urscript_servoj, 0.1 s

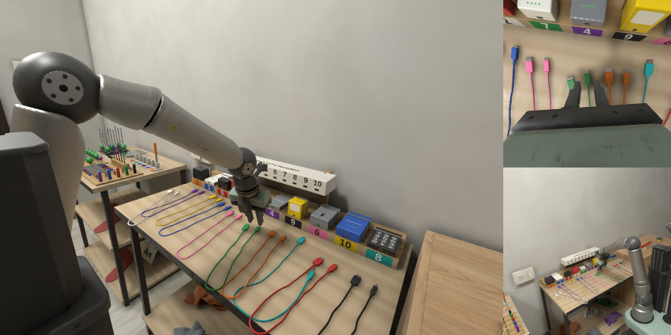R joints 84 12 -15 112 17 37 -34, -2 -512 49, 7 -37 -93, -97 -22 1, 24. Torso joints 248. Base. Camera -393 -30 423, 62 -72 -31, -76 -65 2
servoj([1.4676, 0.2085, -0.2686, 1.9520, 0.3038, 0.6469, -0.5887])
rq_move(200)
set_torso([0.248])
set_base([0.000, 0.000, 0.0000])

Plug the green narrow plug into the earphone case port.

servoj([1.4699, 0.2264, -0.2634, 1.9566, 0.3189, 0.6248, -0.5976])
